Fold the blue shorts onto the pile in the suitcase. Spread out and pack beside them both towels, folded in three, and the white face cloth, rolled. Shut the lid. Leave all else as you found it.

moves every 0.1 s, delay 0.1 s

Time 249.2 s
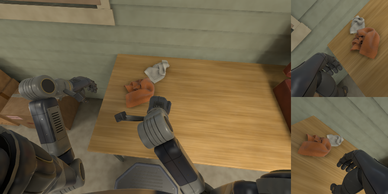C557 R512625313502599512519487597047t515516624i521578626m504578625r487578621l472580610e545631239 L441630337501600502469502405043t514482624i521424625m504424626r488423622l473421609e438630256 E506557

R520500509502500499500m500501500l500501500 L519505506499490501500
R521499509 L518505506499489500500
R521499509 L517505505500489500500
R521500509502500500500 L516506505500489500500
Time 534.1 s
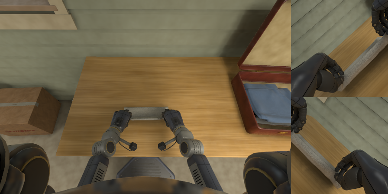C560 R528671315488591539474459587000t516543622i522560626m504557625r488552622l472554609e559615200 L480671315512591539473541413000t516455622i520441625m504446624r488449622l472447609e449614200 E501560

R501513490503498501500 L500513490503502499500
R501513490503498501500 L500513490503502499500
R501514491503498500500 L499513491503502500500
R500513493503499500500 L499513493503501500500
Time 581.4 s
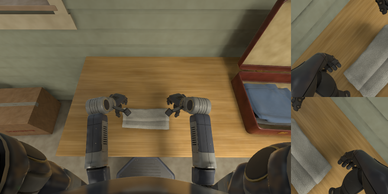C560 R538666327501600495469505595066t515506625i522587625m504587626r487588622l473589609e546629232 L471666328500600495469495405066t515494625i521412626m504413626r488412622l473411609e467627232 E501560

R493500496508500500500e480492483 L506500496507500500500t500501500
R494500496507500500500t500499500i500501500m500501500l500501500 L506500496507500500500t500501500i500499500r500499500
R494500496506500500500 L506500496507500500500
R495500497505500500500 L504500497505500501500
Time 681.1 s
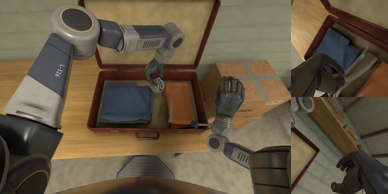C560 R581614331526518595505402517039t515520625i521574626m504574626r487575621l472577609e616594230 L517635351532592478591464479004t515460623i522442626m504442626r487448622l473447610e462550321 E501560

L505513477502502506500
L505515477502501506500
L505516478502501506500
L505517479502501506500
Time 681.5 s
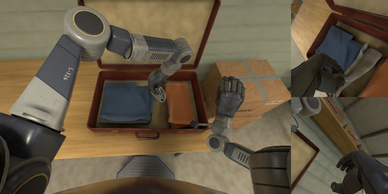C560 R581614331526518595505402517039t515520625i521574626m504574626r487575621l472577609e616594230 L520641341523595480593473475003t515460623i522441626m504442626r487448622l473447610e468550320 E501560

L505517480502501506500
L505518481503501505500
L505519483504501505500e521511492
L505520483503501505500e520513491
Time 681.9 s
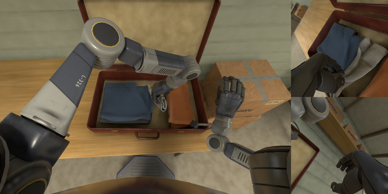C560 R581614331526518595505402517039t515520625i521574626m504574626r487575621l472577609e616594231 L522649333514598483595482473003t515460623i522441626m504442626r487448622l473447610e476555317 E501560

L505520485503500504500e519516491
L505521486503500504500e516519490
L504520488503501504500e515522490
L503519490503501504500e512522490
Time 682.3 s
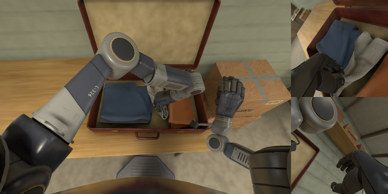C560 R581615331526518595505402517039t515520625i521574626m504574626r487575621l472577609e616595231 L524658327507599488595490472003t515460623i522441626m504442626r487448622l473447610e484562313 E501560

L503518492503500503500e511519490
L503516493503500502500e511514490
L502514495503500502500e513511489
L502513496502500502500
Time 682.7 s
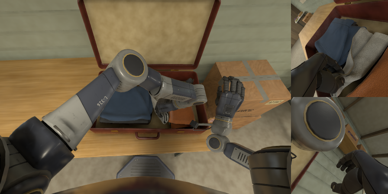C560 R581614331526518595505402517039t515520625i521574626m504574626r487575621l472577609e616594231 L526666324502600492595496471003t515460623i522441626m504442626r487448622l473447610e489570309 E501560

L502512496502500501500
L501511496502500501500
L501510497502500501500
L501508498501500501500
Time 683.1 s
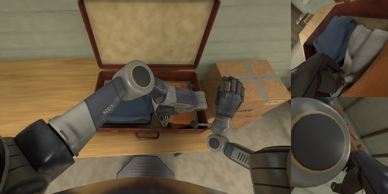C560 R581615331526518595505402517039t515520625i521574626m504574626r487575621l472577609e616595231 L527673323499600496596499471003t515460623i522441626m504442626r487448622l473447610e493576304 E501560

L499505498501500501500
L499501499
hold
hold
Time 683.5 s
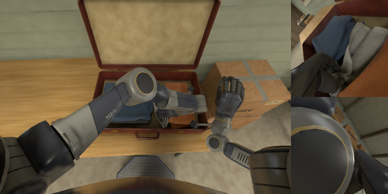C560 R581615331526518595505402517039t515520625i521574626m504574626r487575621l472577609e616595231 L527675323498600497596501470003t515460623i522441626m504442626r487448622l473447610e494577303 E501560

hold
L500499499500500498500t501490497
L500499499500500497500
L500499499500500496500t501494498i499507498m500504498r500499500l500499500
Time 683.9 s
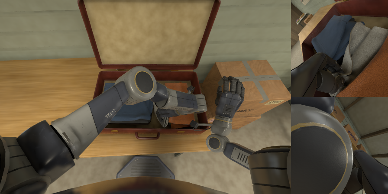C560 R581615331526518595505402517039t515520625i521574626m504574626r487575621l472577609e616595231 L527675323500600497596499470003t515460623i522441626m504442626r487448622l473447610e494577303 E501560

L501498499500500495500t500502500i499502499m500500499r500494500l500495500
L501498499500500495500t500507501i499499499m500498499r500493499l499492500
L501498499500500494500t500507501i500498499m500497499r500493499l500495499
L502498499500500493500t500509501i500495500m500495500r500492500l500492500
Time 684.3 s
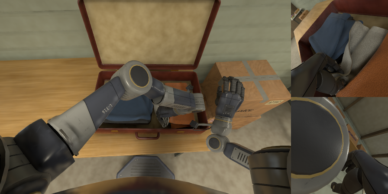C560 R581615331526518595505402517039t515520625i521574626m504574626r487575621l472577609e616595231 L529674323509600497595491470011t515466624i521440625m504440625r487441621l472440609e490574307 E501560

L502498499500499493500
L503498499500499493500t500505500i500495500m500495500r500494500l500492500
L503498499500500493500
L504497499500500493500t500503500i500496500m500496500r500495500l500495500
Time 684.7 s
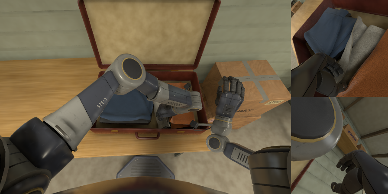C560 R581615331526518595505402517039t515520625i521574626m504574626r487575621l472577609e616595231 L531674322518598496594482471023t515472624i521435625m504435625r487434621l472432609e487573310 E501560

L504496499500500492500t500503500i500497500m500497500
L503495499500500492500t500504500i500496500m500496500r500496500l500496500
L501492500500500493500r500497500
L498486500500500493500t500503500i500498500
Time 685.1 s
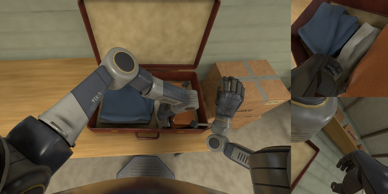C560 R581615331526518595505402517039t515520625i521574626m504574626r487575621l472577609e616595231 L533672322529596496591471471031t514476624i521430625m504430625r487430621l472428609e482571313 E501560

L496480501500500494500i500498500m500498500r500498500l500498500
L494478502500500494500r500499500
L493477502500499494500t501502500i500498500m500498500r500498500l500498500
L493480503500500494500r500499500
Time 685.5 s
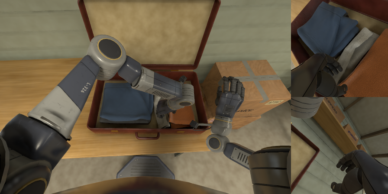C560 R581614331526518595505402517039t515520625i521574626m504574626r487575621l472577609e616595231 L531662323539592496588462472036t515478624i521428625m504428625r487427621l472425609e472563318 E501560

L492484505500500494500t500502500i500498500m500498500r500498500l500498500e482486506
L489486509500500494500i500499500
L487488512501500494500t500502500i500499500r500498500l500498500
L485490514501500494500i500499500r500499500
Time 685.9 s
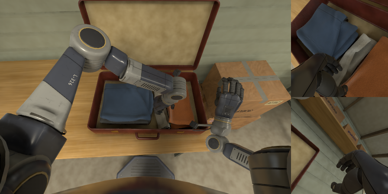C560 R581616331526518595505402517039t515520625i521574626m504574626r487575621l472577609e616595231 L528658327546589497585455472039t515480624i521426625m504426625r487425621l472423609e465560320 E501560

L484490517501500494500t500502500i500498500m500499500r500499500
L483491518501500495500l500499500
L482492517501500496500t500502500m500498500r500499500l500499500
L483493517501500496500t500501500r500499500e477495501
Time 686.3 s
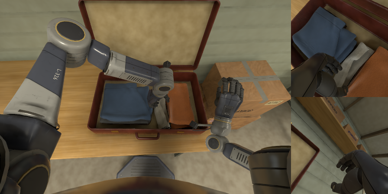C560 R581616331526518595505402517039t515520625i521574626m504574626r487575621l472577609e616595231 L522654334553585498581449471042t515482624i521424625m504425625r487424621l472422609e453557322 E501560

Re501502500 L485495516501500496500t500501500i500499500r500499500l500499500e480495500
L486496514500500496500r500499500e482497499
L487496512500500497500
L492497507
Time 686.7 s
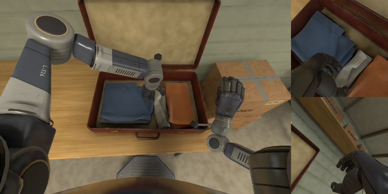C560 R582615331526518595505402517039t515520625i521574626m504574626r487575621l472577609e616594231 L516650341558581498578444471044t515483624i521423625m504424625r487423621l472421609e444554322 E501560

L497499502
hold
hold
hold
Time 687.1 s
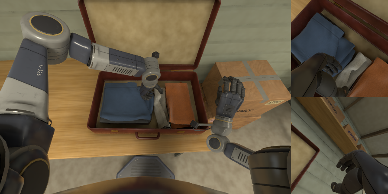C560 R582614331526518595505402517039t515520625i521574626m504574626r487575621l472577609e616594231 L515650343559581498577444471044t515483624i521423625m504423625r487423621l472421609e442554322 E501560

hold
L501501495500499501500
L504503491500499503500t500499500r500501500l500501500
L505505488500500505500i500501500m500501500
L506506487500500506500i499500500r500502500
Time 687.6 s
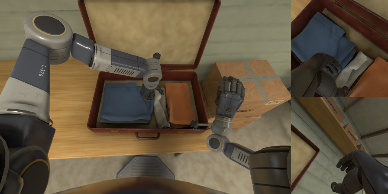C560 R582614331526518595505402517039t515520625i521574626m504574626r487575621l472577609e617594231 L516651341556583499579446471044t515482624i521423625m504424625r487423621l472421609e446554322 E501560

L507507486500499507500t501495500i500502500m500502500r500501500l500501500
L507508485500499508500t500498500i500502500r500502500l500502500
L507510484500499508500t500496500i500503500r500501500
L507511484500499508500t499500500m500502500r500502500l500502500e530504497
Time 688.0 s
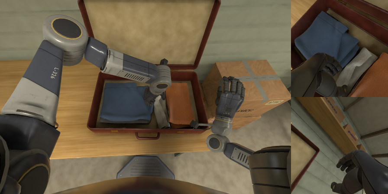C560 R582614331526518595505402517039t515520625i521574626m504574626r487575621l472577609e616594231 L519654336548588499584454472039t515479624i521425625m504425625r487425621l472423609e453556322 E501560

L507512485500499509500t500497500e532505495
L507512486500499510500t500499500i500502500m500502500r500502500l500502500e529511494
L506513487500500510500t501496500i500502500
L505514489500499510500t500501500m500501500
